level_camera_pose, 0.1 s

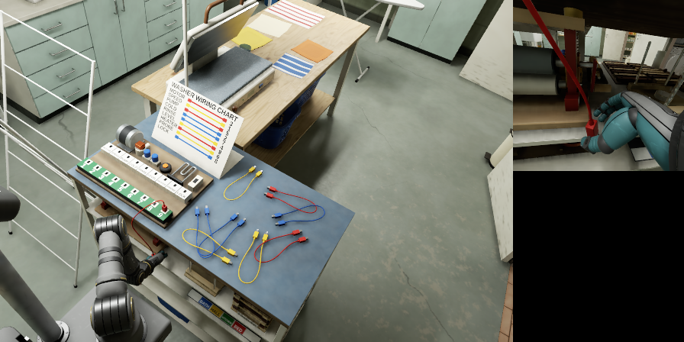R -272 1482 810, -27 79 55, 88 -3 48, 39, tips 13 13 104, 17 65 106, 3 65 106. Base. Camera 2156, 9 73 68, 99 -12 0
R432870452473579555588497548039t500500500i500500500m500500500 B500500500

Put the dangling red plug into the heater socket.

R432870453473579556588497548029t500505500i500494499m500494499
